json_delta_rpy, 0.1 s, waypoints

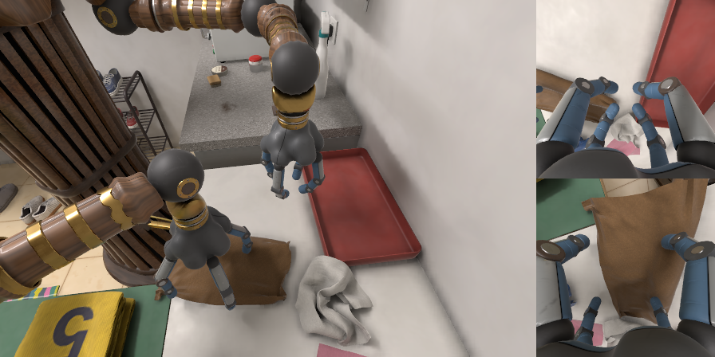R 607 -279 869, 2 -10 -99, 59 80 -7, 164, tips 0 -92 179, 91 0 179, 0 92 179, -92 0 179. L 728 -49 957, 0 -1 -100, 18 98 -1, 43, tips 0 31 179, 32 0 179, 0 -31 179, -32 0 179. Base. Camera 834 -444 1419, -26 62 -74, 94 33 -5

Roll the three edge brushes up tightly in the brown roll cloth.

{"right": {"position": {"x": -0.6, "y": 1.3, "z": 3.9}, "rotation": {"roll": -1.4, "pitch": 0.2, "yaw": -0.1}, "thumb": {"thumb_x": 0.0, "thumb_y": -0.2, "thumb_z": 0.0}, "index": {"index_x": 0.4, "index_y": 0.0, "index_z": -0.1}, "middle": {"middle_x": 0.0, "middle_y": 0.4, "middle_z": -0.1}, "ring": {"ring_x": -0.4, "ring_y": 0.0, "ring_z": -0.1}}, "left": {"position": {"x": 0.2, "y": -0.6, "z": -0.2}, "thumb": {"thumb_x": 0.0, "thumb_y": 0.1, "thumb_z": 0.0}, "index": {"index_x": 0.4, "index_y": 0.1, "index_z": 0.5}, "middle": {"middle_x": 0.1, "middle_y": -0.1, "middle_z": -0.2}, "ring": {"ring_x": 0.3, "ring_y": 0.2, "ring_z": -0.2}}}
